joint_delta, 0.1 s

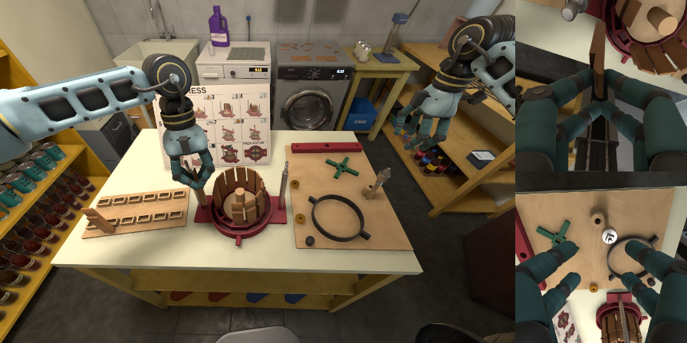R joints 89 65 -68 76 -95 110 19, 499 -449 1104, 0 1 -100, -99 15 1, 45, tips 19 -30 131, 19 30 131, -19 30 131, -19 -30 131. L joints 105 31 -96 91 -65 96 -17, 444 98 1072, -23 -4 -97, 22 -98 -2, 2, tips 19 7 131, 19 -11 131, -19 -5 130, -19 5 130. Torso joints 728. Base. Head -6 48. Camera 133 -10 1427, 67 -7 -74, -11 -99 0

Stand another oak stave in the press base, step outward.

R500500500501501501501499t500499500i500500500m500500500r500500500 L450443478454485436587498t500484492i500525487m500519488r500480488 B500500500
